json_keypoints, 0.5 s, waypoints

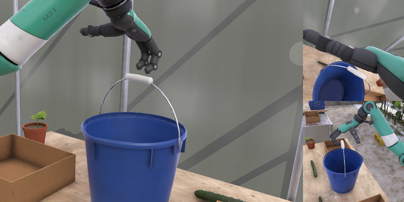R 868 33 400, 6 7 -100, 83 55 9, 68, tips 156 15 47, 33 101 130, 7 106 137. Camera 695 -680 487, 30 93 -21, 95 -29 8
{"arm": {"points": [860.8, 25.1, 519.9, 831.4, 9.0, 396.6, 904.1, 57.5, 404.2], "thumb": [155.9, 14.9, 46.8], "index": [33.1, 100.6, 129.7], "middle": [6.6, 105.5, 137.3]}}

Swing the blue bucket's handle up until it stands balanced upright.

{"arm": {"points": [891.3, 43.4, 594.2, 862.5, 27.6, 470.7, 935.0, 75.9, 478.6], "thumb": [156.3, 15.6, 46.9], "index": [33.0, 100.5, 129.7], "middle": [6.6, 105.4, 137.3]}}
